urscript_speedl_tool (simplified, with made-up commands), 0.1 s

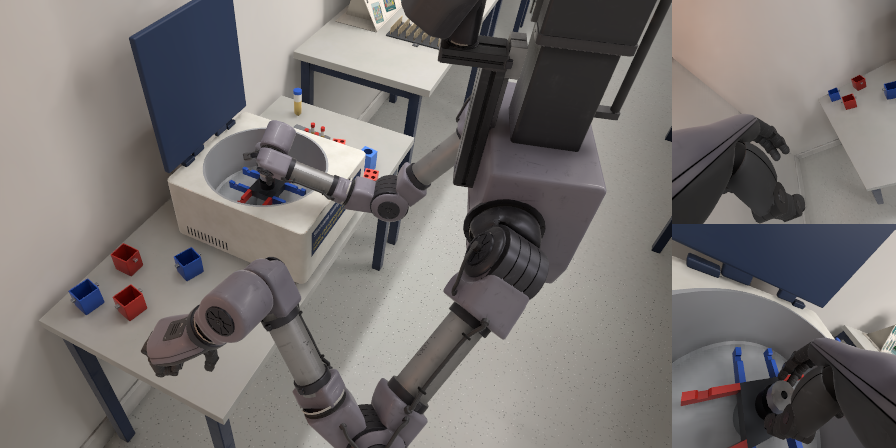R -160 1012 1191, 1 100 -1, -34 1 94, 46, tips 16 17 124, 23 78 125, 5 78 125, -12 41 59, -27 39 54. L -208 783 459, 0 100 0, 98 0 -19, 55, tips 15 -12 124, 24 -82 125, 5 -82 125, -11 -40 66, -27 -37 59. Base. Camera 1183, 3 71 70, 100 -4 0

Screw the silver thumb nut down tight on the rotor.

right: speedl(in_tool([-0.003, 0.002, 0.005, -0.05, 0.02, -1.92]), a=5)
right: rq_move(131)
right: set_thumb([0.000, 0.000, 0.000])
right: set_index([0.000, 0.000, 0.000])
right: set_middle([0.000, 0.000, 0.000])
right: set_ring([0.001, -0.010, 0.035])
right: set_little([0.000, 0.000, 0.000])
left: speedl(in_tool([0.000, 0.000, 0.000, 0.00, 0.00, 0.00]), a=5)
left: rq_move(109)
left: set_thumb([0.000, 0.000, 0.000])
left: set_index([0.000, 0.000, 0.000])
left: set_middle([0.000, 0.000, 0.000])
left: set_ring([0.000, 0.000, 0.000])
left: set_little([0.000, 0.000, 0.000])
set_base([0.000, 0.000, 0.00])
